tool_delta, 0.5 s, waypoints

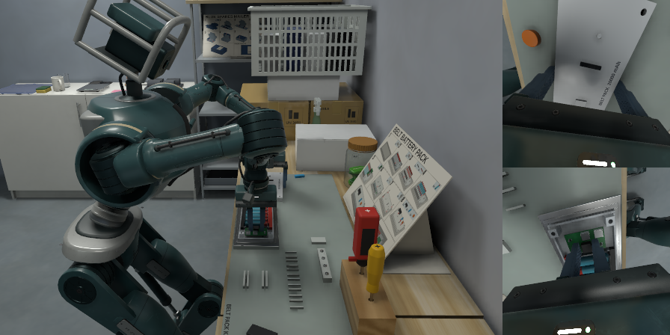R 7 597 1010, 0 100 3, -100 0 2, 20. L 56 619 1342, 0 100 0, 100 0 -8, 98. Base. Camera 643, 0 38 92, 100 1 0

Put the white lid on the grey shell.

R503495485500500496500 L499500481500500505493 B500500500
